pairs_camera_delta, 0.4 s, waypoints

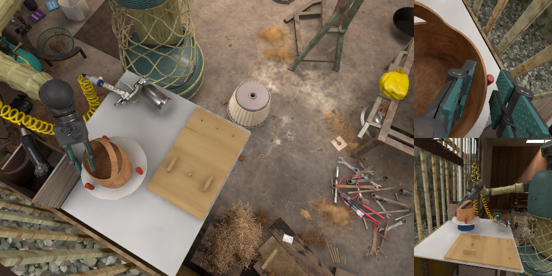R -383 85 897, 16 90 41, -93 28 -24, 30. Base. Camera 1054, 0 -35 -94

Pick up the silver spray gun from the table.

position x=-1 y=-18 z=-33 rotation rx=+0.0 ry=+0.3 rz=+0.1 | base forward=+0 left=+0 turn_left=+0.0
